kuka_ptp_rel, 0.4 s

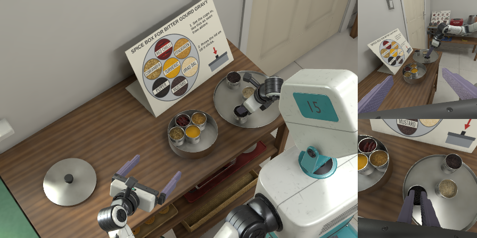R joints 49 33 -56 109 -138 89 45, 522 -121 76, 41 11 -90, 25 -97 0, 16. L joints -24 60 56 117 124 -83 139, 365 332 322, 45 -77 -44, -85 -52 4, 128. Torso joints 334. Base. Camera -332 661 1785, 46 -27 -84, -54 -84 -2

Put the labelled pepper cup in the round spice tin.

R: PTP_REL {A1 -1.02, A2 -0.22, A3 -0.87, A4 -1.40, A5 -1.59, A6 -2.08, A7 -0.32}
R: GRIP(31.3)
